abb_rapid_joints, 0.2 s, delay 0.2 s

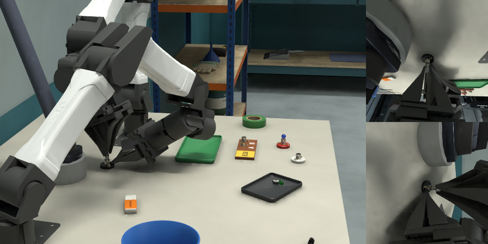R joints 66 51 75 75 36 -24, 89 73 15, -82 14 -55, -54 11 83, 0. L joints 95 -8 130 55 114 79, 69 73 40, 41 -8 -91, 27 96 3, 10. Camera 569 -1094 517, -25 92 -31, 96 26 -1
T_ROB_R: MoveAbsJ [65.9,50.6,75.2,75.1,36.4,-24.5], vmax, fine, tool0;
T_ROB_R: g_MoveTo 0.0;
T_ROB_L: MoveAbsJ [95.4,-8.0,130.2,55.2,114.4,79.0], vmax, fine, tool0;
T_ROB_L: g_MoveTo 9.9;

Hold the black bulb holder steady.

T_ROB_L: MoveAbsJ [95.8,-8.3,130.9,54.5,114.7,79.0], vmax, fine, tool0;
T_ROB_L: g_MoveTo 9.1;
